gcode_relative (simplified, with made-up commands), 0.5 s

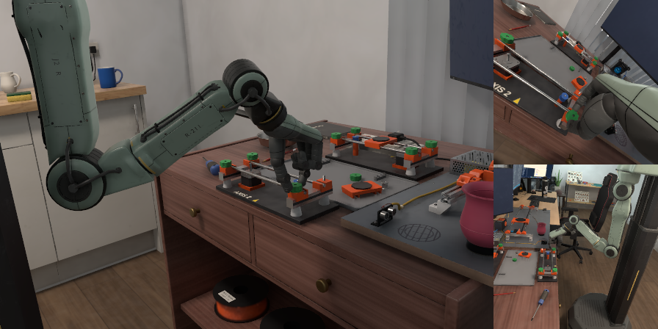R 465 -93 89, 3 0 -100, 100 9 3, 11, tips 19 35 148, 21 77 149, 8 53 84, -13 49 75. Base. Camera -92 -809 412, 50 81 -30, 84 -54 -6

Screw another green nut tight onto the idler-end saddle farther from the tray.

G91 G1 X-0.1 Y0.7 Z-0.1 A0.2 B0.2 C-18.8 S0.0
M100 (thumb) 0.0 1.1 -0.2
M100 (index) 0.4 -1.3 -1.0
M100 (middle) 0.1 0.7 -5.2
M100 (ring) 0.0 1.5 -4.4
